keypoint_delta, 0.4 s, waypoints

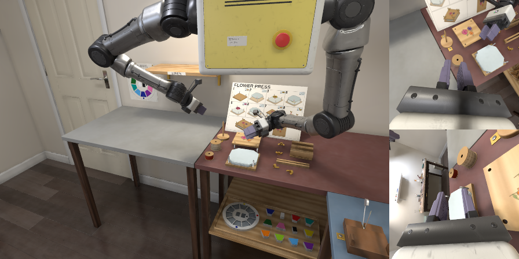R 238 532 1050, -93 36 -11, 22 76 62, 32. L 12 396 1057, 60 65 47, 53 13 -84, 18. Base. Camera 633, -2 43 90, 100 5 0

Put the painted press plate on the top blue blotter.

R520517462493462610510444621 L601547541466485560477489523 B500500500
